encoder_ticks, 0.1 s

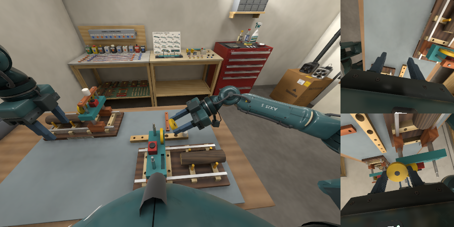R joints 67 55 -72 114 -61 49 -51, 400 -56 188, -5 85 -53, -100 -6 0, 54. L joints 103 72 -86 117 -79 102 -44, 378 319 240, 0 0 -100, 100 -1 0, 58. Torso joints 438. Base. Camera 112 -8 512, 73 -7 -67, -10 -100 0
2808,2676,1223,3349,1354,2611,1463,54,3220,2866,1066,3377,1153,3213,1543,58,438,0,0,2048

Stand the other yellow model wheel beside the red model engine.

2694,2733,1284,3482,1433,2466,1406,46,3221,2866,1066,3377,1153,3213,1543,58,438,0,0,2048
